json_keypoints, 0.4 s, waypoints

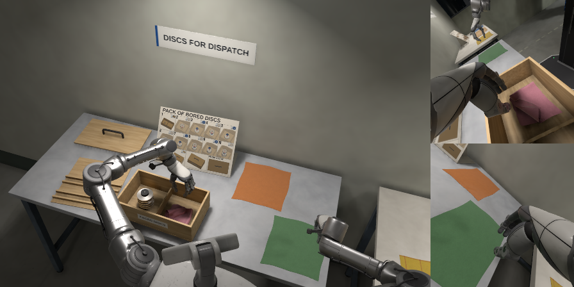R 591 -313 135, 0 1 -100, 99 17 0, 34, tips 14 26 134, 25 76 135, 7 76 135, -11 75 132. L 610 313 150, -12 0 -99, 6 100 -1, 32, tips 15 -27 134, 25 -74 136, 6 -75 136, -11 -75 132. Base. Camera -464 -180 1539, 70 22 -68, 32 -95 2
{"right": {"points": [591.2, -313.6, 255.0, 564.8, -317.5, 135.0, 617.8, -308.4, 135.1], "thumb": [14.4, 25.6, 134.3], "index": [24.8, 75.6, 135.3], "middle": [6.7, 75.7, 135.2], "ring": [-11.1, 75.5, 131.7]}, "left": {"points": [625.2, 312.6, 268.7, 611.8, 338.6, 149.5, 608.7, 287.0, 149.8], "thumb": [14.7, -26.8, 134.0], "index": [24.8, -74.5, 135.6], "middle": [6.5, -74.8, 135.5], "ring": [-11.2, -74.8, 131.6]}, "base": [0.0, 0.0, 0.000]}

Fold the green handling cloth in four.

{"right": {"points": [593.1, -325.1, 254.1, 566.4, -329.7, 134.1, 619.8, -322.2, 134.1], "thumb": [14.6, 25.5, 134.3], "index": [24.6, 74.9, 135.3], "middle": [6.7, 74.9, 135.2]}, "left": {"points": [625.4, 313.0, 268.4, 612.0, 338.8, 149.1, 608.9, 287.5, 149.5], "thumb": [14.4, -26.6, 134.0], "index": [24.3, -75.2, 135.1], "middle": [6.4, -74.7, 135.2], "ring": [-11.2, -74.5, 131.6]}, "base": [0.1, -0.2, 0.000]}
